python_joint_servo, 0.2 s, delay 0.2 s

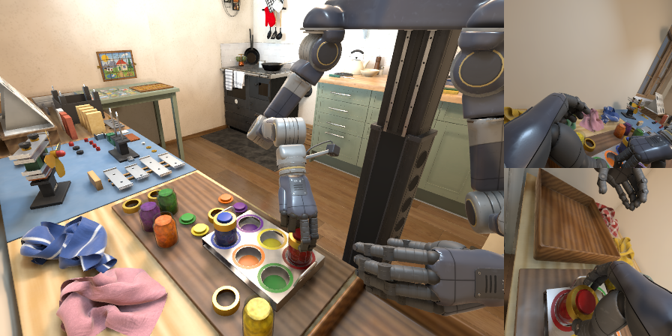R joints 23 34 -76 101 34 -69 0, 398 69 108, 1 1 -100, 49 87 2, 54, tips 15 12 125, 24 81 125, 6 81 125, -10 43 56, -22 42 51. L joints 88 22 -55 92 100 -84 -14, 434 253 237, 7 -92 -38, -95 6 -31, 77, tips 15 -1 124, 21 -93 126, 4 -92 125, -13 -93 122, -28 -94 107. Torso joints 640. Base. Camera 757 375 524, -52 -72 -47, -81 59 0
right.servo_j([0.408, 0.598, -1.319, 1.762, 0.602, -1.206, 0.008])
right.gripper.move(0.054)
right.move_thumb(0.015, 0.012, 0.125)
right.move_index(0.024, 0.081, 0.125)
right.move_middle(0.006, 0.081, 0.125)
right.move_ring(-0.010, 0.043, 0.056)
right.move_little(-0.022, 0.042, 0.051)
left.servo_j([1.543, 0.382, -0.955, 1.599, 1.744, -1.465, -0.243])
left.gripper.move(0.077)
left.move_thumb(0.015, -0.001, 0.124)
left.move_index(0.021, -0.093, 0.126)
left.move_middle(0.004, -0.092, 0.125)
left.move_ring(-0.013, -0.093, 0.122)
left.move_little(-0.028, -0.094, 0.107)
torso.move(0.640)
base.move(0.000, 0.000, 0.000)

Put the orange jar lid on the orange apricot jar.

right.servo_j([0.394, 0.619, -1.299, 1.780, 0.616, -1.236, 0.023])
right.gripper.move(0.062)
right.move_thumb(0.015, 0.009, 0.125)
right.move_index(0.024, 0.084, 0.125)
right.move_middle(0.006, 0.084, 0.125)
right.move_ring(-0.010, 0.041, 0.062)
right.move_little(-0.021, 0.040, 0.056)
left.gripper.move(0.076)
left.move_index(0.021, -0.093, 0.125)
left.move_ring(-0.013, -0.092, 0.122)
left.move_little(-0.027, -0.094, 0.108)
